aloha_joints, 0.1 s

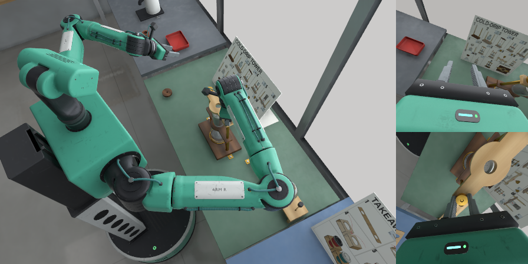R joints 85 42 -78 115 89 -99 126, 514 -162 300, 1 -1 -100, 80 60 0, 27. L joints 77 67 -74 138 42 -79 -108, 546 264 349, 77 -2 -64, -2 -100 1, 46. Torso joints 639. Base. Camera 122 -582 1215, 25 43 -87, 79 -61 -8
[1.341, 1.162, -1.295, 2.415, 0.730, -1.371, -1.881, 0.42, 1.475, 0.737, -1.368, 2.011, 1.550, -1.726, 2.194, 0.24, 0.639, 0.000, 0.000, 0.000]

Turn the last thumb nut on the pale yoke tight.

[1.342, 1.162, -1.295, 2.415, 0.731, -1.371, -1.881, 0.42, 1.464, 0.733, -1.358, 2.015, 1.539, -1.739, 2.686, 0.16, 0.639, 0.000, 0.000, 0.000]
